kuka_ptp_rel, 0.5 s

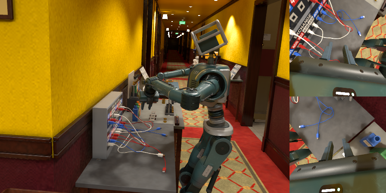R joints 98 89 -108 110 113 -55 -49, 417 -347 192, 29 49 -82, 87 -50 0, 29. L joints 73 68 -70 123 99 -64 -20, 412 169 254, 18 -54 -82, -95 -32 0, 33. Torso joints 443. Base. Camera 283 1740 645, 9 -98 -20, -99 -10 4

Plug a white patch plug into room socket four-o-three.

L: PTP_REL {A1 -5.89, A2 2.99, A3 1.49, A4 -11.40, A5 16.10, A6 -15.48, A7 -47.05}
